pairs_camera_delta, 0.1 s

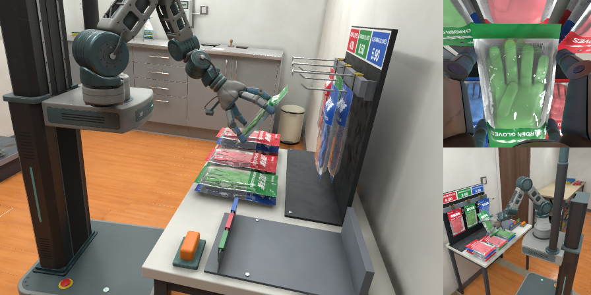R 120 -94 1035, 75 65 9, 59 -73 36, 160, tips 0 -91 157, 89 0 157, 0 89 157, -90 0 157. Base. Camera 489, 7 -92 -38

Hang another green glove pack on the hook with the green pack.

position x=+14 y=-12 z=-7 rotation rx=-1.8 ry=+3.4 rz=-8.4 grip=-14 thumb thumb_x=+0 thumb_y=+5 thumb_z=+2 index index_x=-9 index_y=-2 index_z=+3 middle middle_x=+0 middle_y=-10 middle_z=+3 ring ring_x=+12 ring_y=-2 ring_z=+3 | base forward=+0 left=+0 turn_left=+0.0
